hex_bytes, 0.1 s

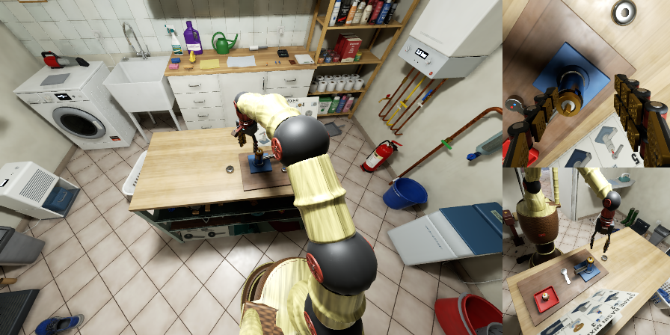R -11 679 627, 6 100 8, -79 0 62, 70. Camera 1736, 0 81 58, 100 0 0

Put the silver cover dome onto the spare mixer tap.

8E48CC7F37C579C611787
